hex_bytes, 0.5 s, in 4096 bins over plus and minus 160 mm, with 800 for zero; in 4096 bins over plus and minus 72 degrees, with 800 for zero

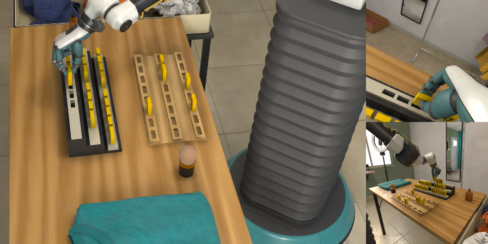R -261 1177 1360, 1 97 -24, -99 -3 -16, 6, tips 15 36 125, 24 56 126, 7 58 125, -10 42 56, -22 42 51. Base. Camera 1322, 4 71 70, 100 -6 0

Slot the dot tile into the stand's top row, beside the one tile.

7F3800819800800800FFF800800800800800800800800800800800800800800800800800800
